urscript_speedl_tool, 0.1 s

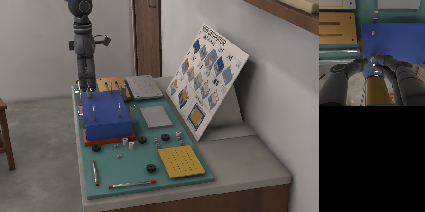R -251 531 1386, 2 100 -4, 14 -4 -99, 16, tips 0 -20 176, 15 18 178, -15 18 178. Base. Camera 650, -1 41 91, 100 2 0

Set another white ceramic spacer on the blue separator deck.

speedl(in_tool([0.062, 0.053, -0.070, 0.00, -0.02, 0.53]), a=5)
rq_move(221)
set_thumb([0.000, -0.009, 0.000])
set_index([0.000, 0.024, -0.001])
set_middle([0.000, 0.023, -0.001])
set_base([0.000, 0.000, 0.00])
